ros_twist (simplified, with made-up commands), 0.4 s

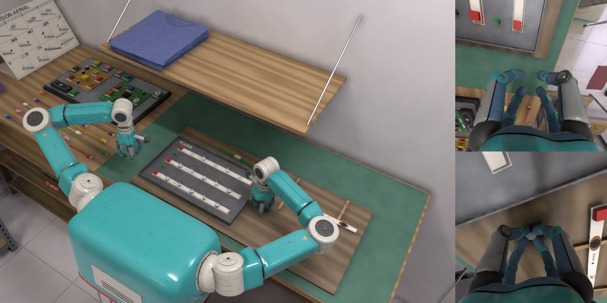R 454 -187 846, 0 0 -100, 41 -91 0, 12, tips 0 -12 122, 12 0 122, 0 14 122, -13 0 122. L 335 337 947, 0 0 -100, -59 -81 0, 29, tips 0 21 123, 21 0 123, 0 -21 123, -21 0 123. Base. Camera -449 -547 2116, 61 35 -71, 52 -85 3

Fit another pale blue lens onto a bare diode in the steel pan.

right_twist: {linear: {x: 0.039, y: 0.062, z: 0.075}, angular: {x: 0.00, y: 0.00, z: 0.00}}
right_gripper: {position: 0.000}
right_thumb: {thumb_x: 0.000, thumb_y: 0.000, thumb_z: 0.000}
right_index: {index_x: 0.000, index_y: 0.000, index_z: 0.000}
right_middle: {middle_x: 0.000, middle_y: 0.000, middle_z: 0.000}
right_ring: {ring_x: 0.000, ring_y: 0.000, ring_z: 0.000}
left_twist: {linear: {x: 0.000, y: 0.000, z: 0.000}, angular: {x: 0.00, y: 0.00, z: 0.00}}
left_gripper: {position: 0.029}
left_thumb: {thumb_x: 0.000, thumb_y: 0.000, thumb_z: 0.000}
left_index: {index_x: 0.000, index_y: 0.000, index_z: 0.000}
left_middle: {middle_x: 0.000, middle_y: 0.000, middle_z: 0.000}
left_ring: {ring_x: 0.000, ring_y: 0.000, ring_z: 0.000}
cmd_vel: {linear: {x: 0.000, y: 0.000}, angular: {z: 0.000}}
